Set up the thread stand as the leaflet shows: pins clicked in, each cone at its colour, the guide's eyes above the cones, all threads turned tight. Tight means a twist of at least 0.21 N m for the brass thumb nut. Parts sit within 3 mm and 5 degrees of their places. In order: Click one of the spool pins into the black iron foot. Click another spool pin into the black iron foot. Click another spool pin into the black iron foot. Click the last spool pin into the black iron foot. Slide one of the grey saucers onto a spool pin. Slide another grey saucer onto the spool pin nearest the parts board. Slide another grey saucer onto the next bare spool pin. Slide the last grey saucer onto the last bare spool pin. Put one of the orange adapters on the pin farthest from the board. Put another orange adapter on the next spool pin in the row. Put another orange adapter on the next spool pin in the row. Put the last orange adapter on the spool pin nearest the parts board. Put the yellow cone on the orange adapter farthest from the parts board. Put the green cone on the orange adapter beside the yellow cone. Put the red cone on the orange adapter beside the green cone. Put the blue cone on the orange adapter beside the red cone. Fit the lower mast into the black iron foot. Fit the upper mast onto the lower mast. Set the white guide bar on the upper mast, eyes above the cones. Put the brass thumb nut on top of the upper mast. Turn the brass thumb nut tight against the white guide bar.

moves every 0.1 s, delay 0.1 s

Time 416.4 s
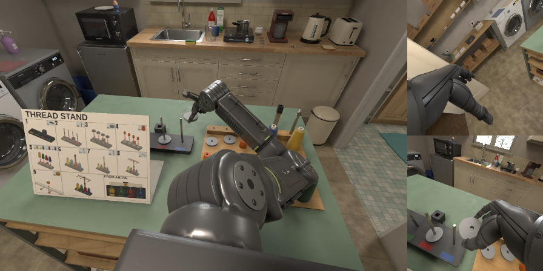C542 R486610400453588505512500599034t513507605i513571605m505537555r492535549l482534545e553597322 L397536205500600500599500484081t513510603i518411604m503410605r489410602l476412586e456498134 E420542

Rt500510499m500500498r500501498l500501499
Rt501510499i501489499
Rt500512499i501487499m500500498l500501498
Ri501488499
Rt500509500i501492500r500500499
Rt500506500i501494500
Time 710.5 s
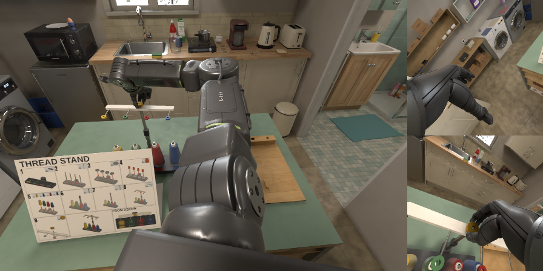C542 R435603409483599504523500597019t512523604i520554605m505555605r492536547l482535543e509553358 L397535205500600500599500484081t513510603i518411604m503410605r489410602l476412586e457498134 E420542

hold
Rt501510498i500496499m500495499
Rt500500499i500501500m500499500
Rt500499500m500501500
Rt500499500i500502500m500502500
R501499499500495499500t500499500i500502500m500502500
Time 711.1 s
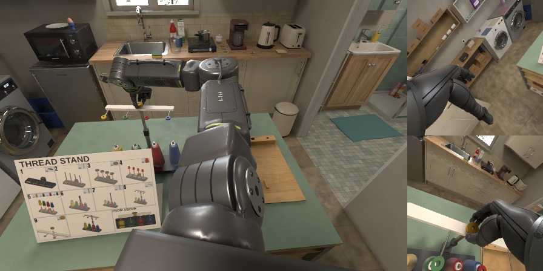C542 R434603409483599504523500597023t512520604i520556605m505556605r492536547l482535543e508553357 L397535205500600500599500484081t513510603i518411604m503410605r489410602l476412586e457498134 E420542

R501498499500486497500t500498500i500503500m500503500
R501498499500474495500t500496500i500505500m500505500r500500502l500499503
R500498499500462492500r500499503e514522498
R500499499501454491500i500503500r500498506l501498505
R500499500503450490500i500502500r500499503l500500503
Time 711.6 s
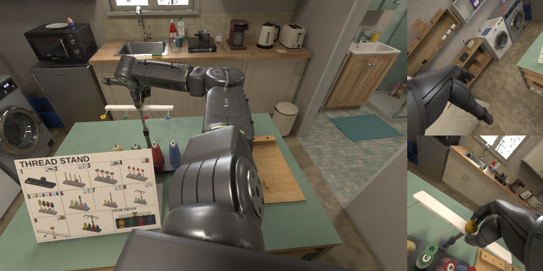C542 R434603409490599499491500600032t512517604i520561605m505562605r492535549l482534545e512559357 L397535205500600500599500484081t513510603i518411604m503410605r489410602l476412586e457498134 E420542

R500499499505449491500l500500502
R500498499506449491500r500500502l500500501e507509498
R500498498507449492500l500500501
R500498498508450493500l500500501
R501499497509451494500r500500502l500500501
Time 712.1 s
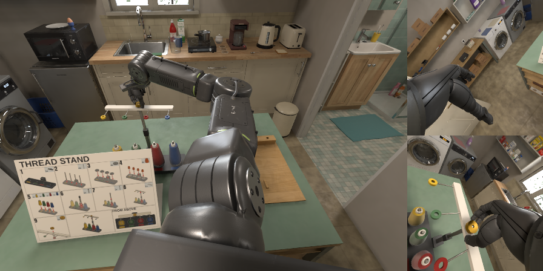C542 R434603409504600504426500567033t512516604i520563605m505562605r492534553l482534548e516565356 L397535204500600500599500484081t513510603i518411604m503410605r489410602l476412586e457498134 E420542

R501499498509452496500
R502499498510453497500l501499501
R502499498510453499500
R502499497510453500500
R502499497510454501500e491484503
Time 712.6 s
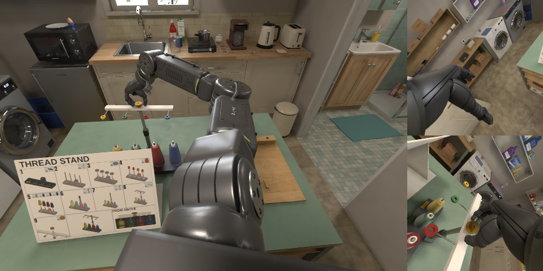C542 R434603409501598519400500504033t512516604i520563605m505562605r492534555l482533550e515566356 L397535204500600500599500484081t513510603i518411604m503410605r489410602l476412586e457498134 E420542

R502499497509457502500
R503499498508461502500
R503498498507467503500
R504497499506473503500
R503497499504481503500
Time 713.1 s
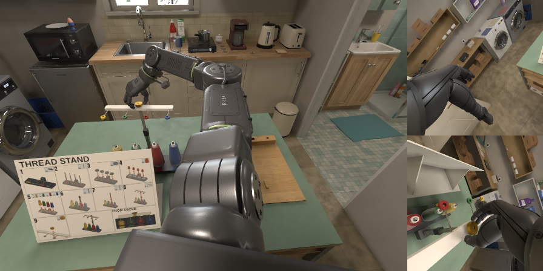C542 R434603409484595527415500448033t512516604i520563605m505562605r492534555l482533550e510557357 L397535204500600500599500484081t513510603i518411604m503410605r489410602l476412586e457498133 E420542

R502498498502489502500
hold
hold
hold
hold
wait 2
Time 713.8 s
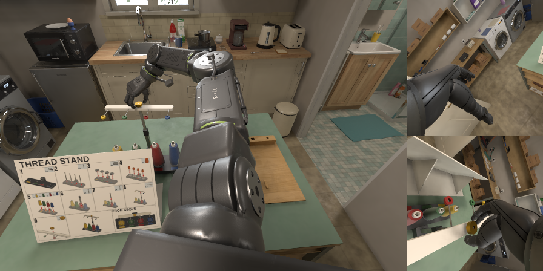C542 R434603409478594527422500437033t512516604i520563605m505562605r492534555l482533550e506550357 L397535204500600500599500484081t513510603i518411604m503410605r489410602l476412586e457498133 E420542

Rt501505500i500496500m501495500
hold
Ri500496500m500495500
R502499498500501500500t500504500i500496500m500495500
Rt500504500i500496500
R501499498500502500500t500499500i500498500m500499500
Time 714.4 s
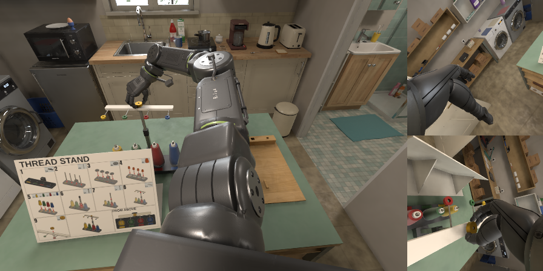C542 R434603409479594527422500438023t513521605i520557605m505557606r492534555l482533550e506550357 L397535204500600500599500484081t513510603i518411604m503410605r489410602l476412586e457498133 E420542

R501499498499506499500t501513497i499496499m500494497r500500499l500500499
R501499498498512498500t502525491i499490497m499488495r500500497l500500498
R500499498496522497500t504532486i498487495m499485493
R499499498494531497500t502522492i499491497m499488495l501500498
R499498499493540498500i499490497m500487495r500500498l501500498
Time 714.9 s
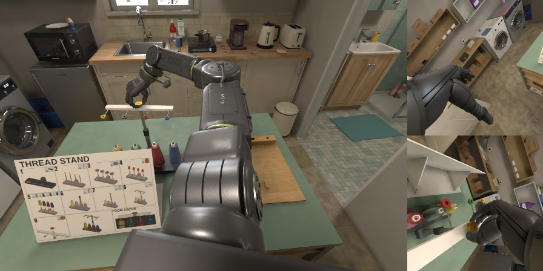C542 R434603409486595526413500451018t513524604i520555605m505556605r492534553l482533548e510555357 L397535204500600500599500484081t513510603i518411604m503410605r489410602l476412586e457498134 E420542

R500498500492546498500t502522492m500486495r500500498
R500498501491549500500t503524491i498489497m500486494r500500498l500500498
R500498500490551501500t503523491i498490497r500500498l500500498
R500498500490552503500t503521493i498491498m499487495r500500498
R501498500490552504500t502519494i499492498m499489496r500500498l500501498
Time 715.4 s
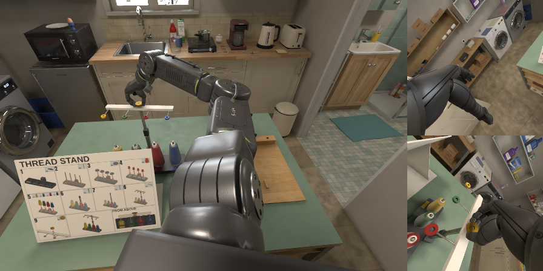C542 R434603409503599517401500517019t513524604i520555605m506556605r492534550l482533545e515566356 L397535204500600500599500484081t513510603i518411604m503410605r489410602l476412586e457498134 E420542

R502498500490553506500t502518495i499493498m499490497r500501498
R502499500491554507500t502516495i499494498m499491497e499493501
R502499500492555509500t502514495i499495498l500501499
R502499499493556510500t502513497i499496499m500492498r499501499
R503499498495557511500t501513496
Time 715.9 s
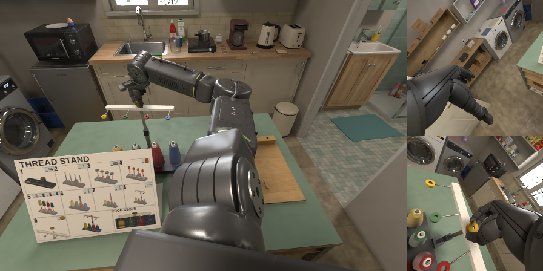C542 R434603409501600500442500581019t513523604i520555605m505556605r492535548l482534543e516566356 L397535204500600500599500484081t513510603i518411604m503410605r489410602l476412586e457498134 E420542

R503499498497557512500t502518494i499493498m500490496r499501499
R503499498499553511500t502519494m499489496
R502499498500546510500t502518494r500501500
R502498498501531507500
hold
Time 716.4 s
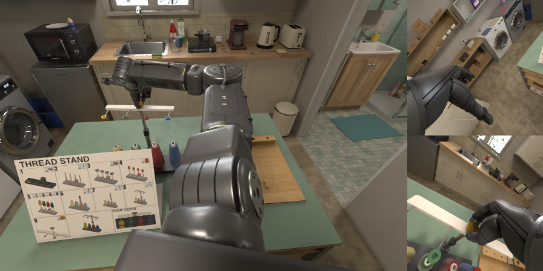C542 R434603409485599502514500599019t513523604i520555605m505556605r491536547l482535543e510557357 L397536205500600500599500484081t513510603i518411604m503410605r489410602l476412586e457498134 E420542

R502499498500506501500t501512497i499496499m500492498
hold
hold
hold
Rt501507499i499498500m500496499
Rt500501500i501500500m499500500
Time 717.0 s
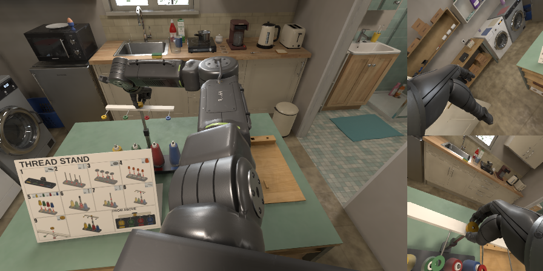C542 R435603409484599504523500597020t513523605i520555605m505556605r491536547l482535543e508553357 L397535204500600500599500484081t513510603i518411604m503410605r489410602l476412586e457498134 E420542

Rt500499500i500501500m500501500
R501499499500498500500t500499500i500502500m500502500
R501499499500490498500t500498500i500503500m500502500
R501498499500479496500t500497500i500503500m500503500
R500498499500466493500t500495500i500505500m500505500r500498502l500500502e514525498
R500498500500455491500r500498503l500499503
R500499500502448490500r500499505l500498505
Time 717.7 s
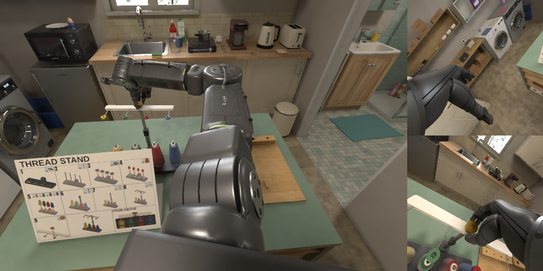C542 R434603409487599500503500600028t513518605i520560605m505560606r491536548l482535543e511558357 L397535205500600500599500484081t513510603i518411604m503410605r489410602l476412586e457498134 E420542

R500499499504445490500r500499503e513518496
R500499499506445490500r500500502l500500503
R500499498508445491500r500500502l501500501
R500498498509446493500l501500501
R500498497510447494500r500500502l500500501
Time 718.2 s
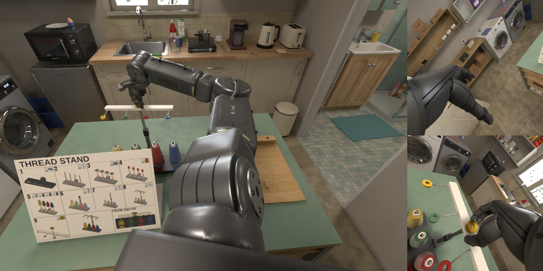C542 R434603409503600502432501573034t513516605i520562605m505563606r492534553l482533548e516565356 L397535204500600500599500484081t513510603i518411604m503410605r489410602l476412586e457498134 E420542

R501499498510448496500r500500502l500500501
R502499498511448497500l500500501
R502499498511448499500
R503499497511449500500
R503499497511451502500
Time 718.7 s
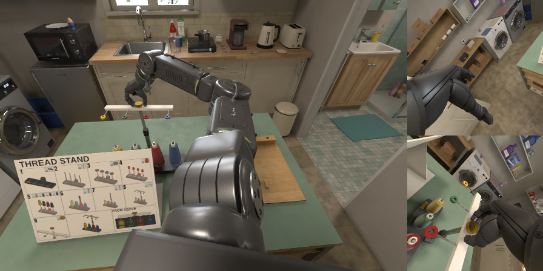C542 R434603409501598519400500505034t513516605i520562605m505563606r492534555l482533550e515566356 L397535204500600500599500484081t513510603i518411604m503410605r489410602l476412586e457498134 E420542

R503499497510454503500e485470506
R504498498508460504500
R504497499507468503500
R503497500504480503500
hold
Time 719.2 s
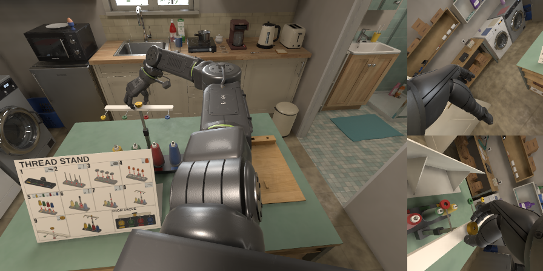C542 R434603409482595527417500444034t513516605i520562605m505563606r492534555l482533550e509554357 L397536204500600500599500484081t513510603i518411604m503410605r489410602l476412586e457498133 E420542

R500498497501496501500
R501499497
hold
R502499498
hold
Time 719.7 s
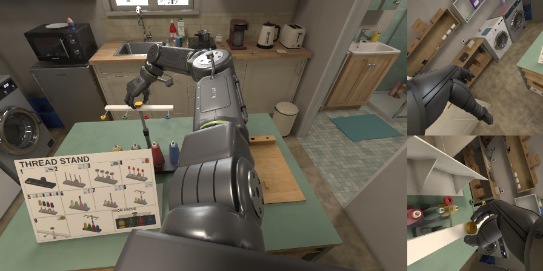C542 R434603409478594527422500437034t513516605i520562605m505563606r492534555l482533550e506549357 L397536204500600500599500484081t513510603i518411604m503410605r489410602l476412586e457498133 E420542

hold
hold
Rt500506500i500495500m501494500
R502499498500501500500
Rt500506500i500495500m500494500
Rt500502500i499499500m500498500
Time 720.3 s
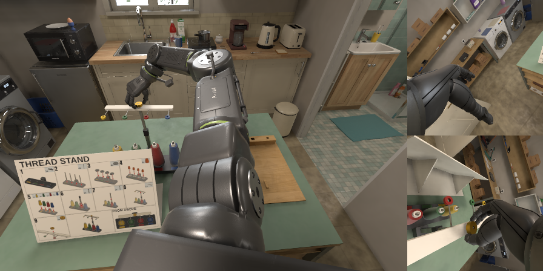C542 R434603409478594527422500437026t513520605i520559605m506559606r492534555l482533550e506549357 L397536204500600500599500484081t513510603i518411604m503410605r489410602l476412586e457498134 E420542

Rt501511497i499495499m499494498r500500499l500500499
R501499498499501500500t502524492i498489497m499489495r500500498l500500498
R501499498499505499500t504532485i498483494m499484492l501500498
R501499498498510498500t503529487i498485495m500485493r500500498l501501498
R500499497497518498500t503528488i498484495m500484493r500500498l501501498
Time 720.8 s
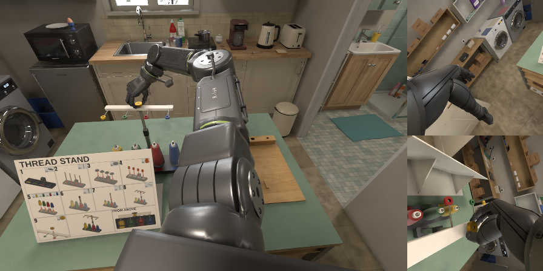C542 R434603409479594527421500439019t513524604i520556605m504556605r492534553l482533548e506550357 L397536204500600500599500484081t513510603i518411604m503410605r489410602l476412586e457498133 E420542

R499498497495526498500t502526489i498485495m500485494r500500498
R499498499494535498500t502525490i498487496m500486495r500500498l500500498
R500498501493541498500t502522492i499490497m500489496r500500498l500500498
R500498501492544499500t502518494i499492498m500490497r500500498
R500498500491546500500t502515495i499493498m499491497r500500498l500500498
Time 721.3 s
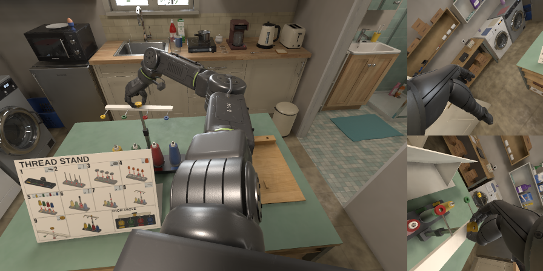C542 R434603409493597524404500473019t512524604i520555605m505556605r492534551l482534546e513564356 L397535204500600500599500484081t513510603i518411604m503410605r489410602l476412586e456498134 E420542

R500498500491546501500t502513496i499494498m499492497r500501498
R501498500491547502500t502512497i499495499m500493498l500501498
R501498500491547504500r500501499
R502498500491548505500t502516495i499493498m500492497r500501499
R502499500492548507500t502517495e499492502
